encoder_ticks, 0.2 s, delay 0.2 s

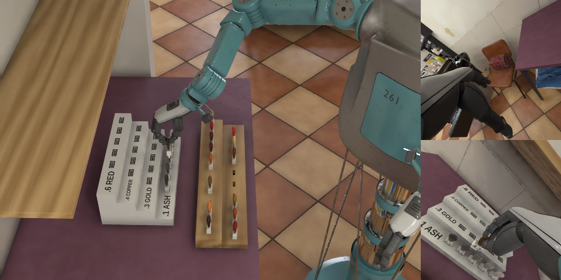R joints 28 75 -48 103 28 -65 86, 436 -509 170, 5 -5 -100, 71 -71 7, 5, tips 15 37 124, 24 56 125, 6 57 125. L joints 28 32 -36 140 20 -110 51, 373 169 270, 0 0 -100, -100 0 0, 96, tips 15 12 123, 21 -106 124, 4 -106 125. Torso joints 478. Base. Camera 1169 433 1247, -51 -54 -67, -72 69 0
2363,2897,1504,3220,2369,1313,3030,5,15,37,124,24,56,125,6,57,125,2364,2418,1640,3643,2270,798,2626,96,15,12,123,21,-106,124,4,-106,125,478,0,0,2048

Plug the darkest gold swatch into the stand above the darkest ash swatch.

2484,2719,1470,2994,2331,1332,2924,0,17,54,117,22,46,121,6,49,121,2360,2419,1639,3643,2268,802,2626,96,15,12,123,21,-106,124,4,-106,125,480,0,0,2048
